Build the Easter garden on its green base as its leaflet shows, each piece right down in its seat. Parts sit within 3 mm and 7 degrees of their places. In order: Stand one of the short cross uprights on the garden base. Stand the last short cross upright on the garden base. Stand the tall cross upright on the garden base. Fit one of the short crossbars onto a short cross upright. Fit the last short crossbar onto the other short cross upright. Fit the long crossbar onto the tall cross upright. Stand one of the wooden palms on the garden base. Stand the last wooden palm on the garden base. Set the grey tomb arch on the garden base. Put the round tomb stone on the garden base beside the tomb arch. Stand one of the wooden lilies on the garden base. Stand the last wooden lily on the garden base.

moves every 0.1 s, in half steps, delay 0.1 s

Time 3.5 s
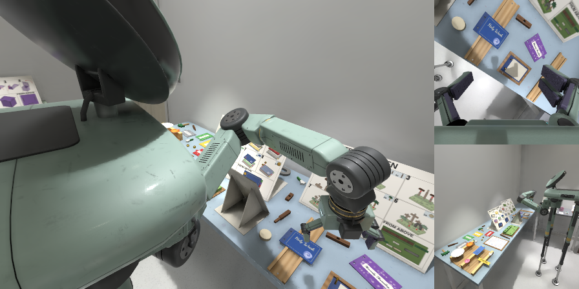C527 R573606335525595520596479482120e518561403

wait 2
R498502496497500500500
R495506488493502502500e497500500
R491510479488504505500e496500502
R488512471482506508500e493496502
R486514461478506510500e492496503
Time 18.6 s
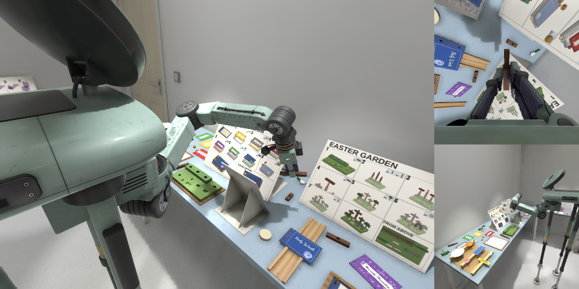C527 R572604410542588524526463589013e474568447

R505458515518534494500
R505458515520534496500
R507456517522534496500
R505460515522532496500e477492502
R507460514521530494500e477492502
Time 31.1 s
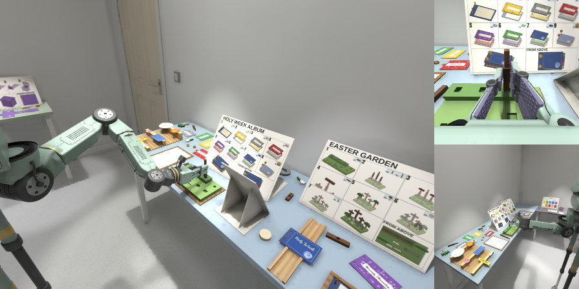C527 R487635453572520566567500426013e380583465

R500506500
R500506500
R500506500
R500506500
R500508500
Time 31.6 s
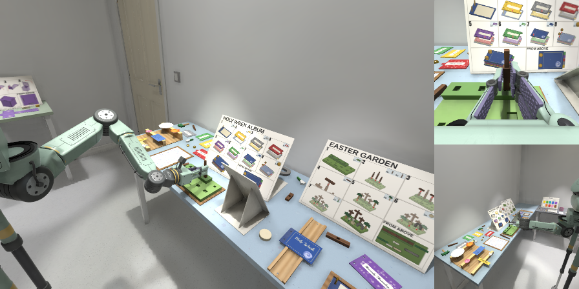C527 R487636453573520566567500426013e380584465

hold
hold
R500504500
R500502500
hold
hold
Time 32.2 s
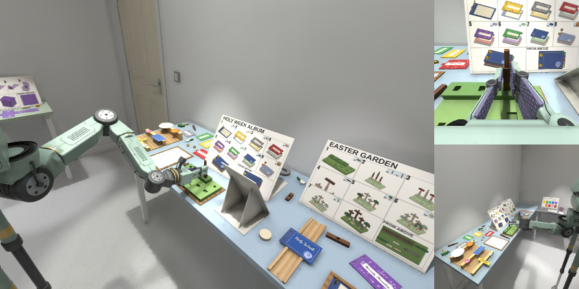C527 R487636453573520566567500426013e380584465

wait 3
R500500500
R500496500
R497496497500500500500
R495498496
hold
R500502500
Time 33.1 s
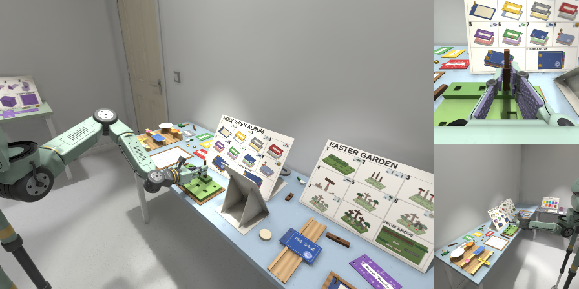C527 R486636453573520566567500426013e380584465

R500504500
R500504500e505496497
R500506500
R500508500
R500508500500500500500
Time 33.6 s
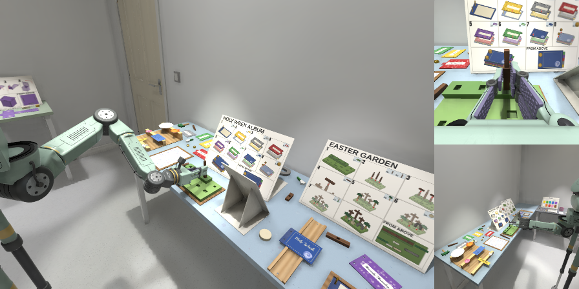C527 R486636453573519566567500426013e381584465

hold
hold
R502506501
R502502501
hold
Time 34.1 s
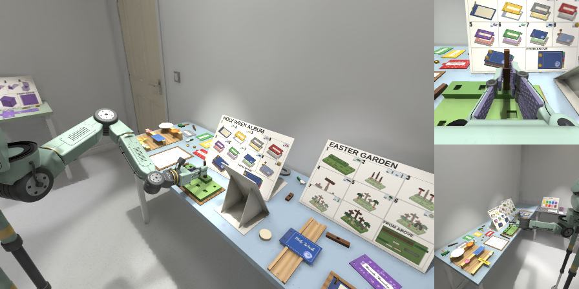C527 R486636453573519566567500426013e381584465

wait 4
R500500500
R500498500
R502496501
R505496504
R503500503
R503502500
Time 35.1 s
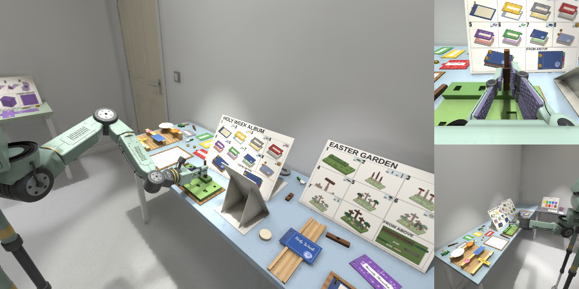C527 R487636453573520566567500426013e381583465

R501504498
R500504500
R500506500
R500506500
R500506500
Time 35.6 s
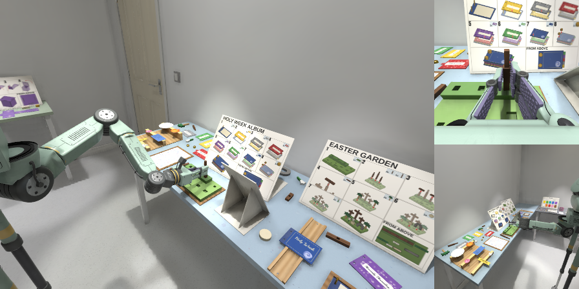C527 R487637453573519566567500426013e381584465

R500504500500500500500
R500500500
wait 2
R500504500
R500508500
R500512500
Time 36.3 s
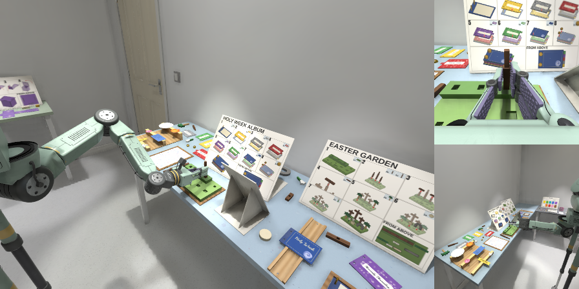C527 R487637453573519566567500426013e381584465

R500510500
R500508500
R500506500
hold
hold
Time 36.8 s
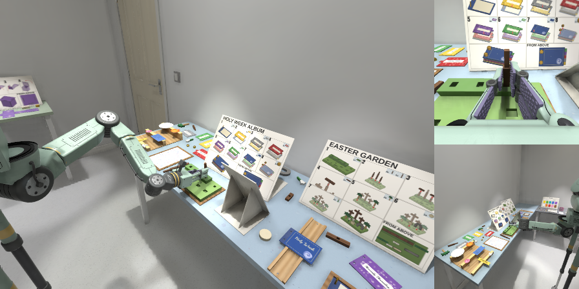C527 R487640453573519566567500426013e382586465

hold
hold
R502502501500500500511
hold
hold
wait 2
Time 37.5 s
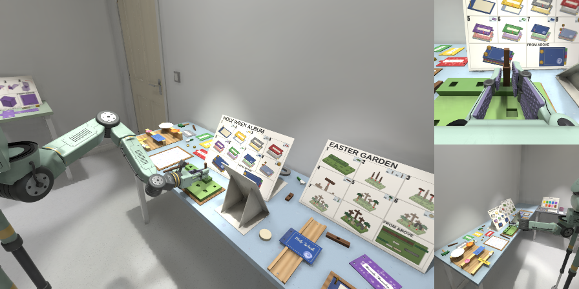C527 R487640453573519566567500426024e382586465

hold
R497498497
R491496492
R480488483
R470480474
R464468469500500500503
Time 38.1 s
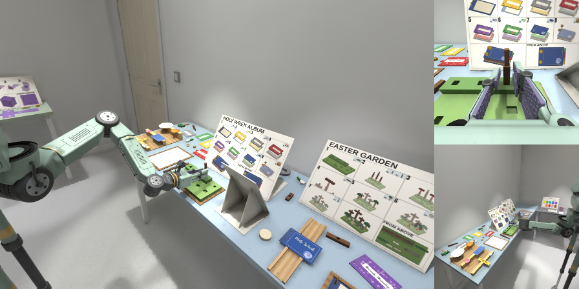C527 R484639451573519566567500426024e380585465

R464458466
R467462480497498500506
R473476506490498502500
R477490538480496504500
R476498564471492506500e419480511
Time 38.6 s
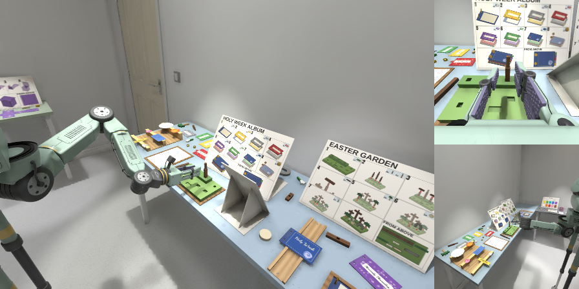C527 R477631446572522566567498426031e375580466

R475502581465490507500e408480508
R471502589462488507500
R471504591462488507500
R471504591462486510500
R471504591462484510500
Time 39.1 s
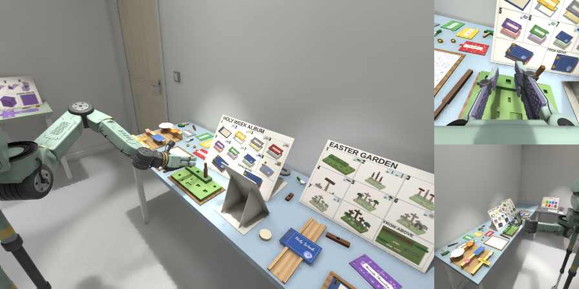C527 R469631468564547561575480437031e350575467

R471502589465482510500
R472504587467482511500
R472504587467482511500
R475502574472484508500
R482500551482486506500
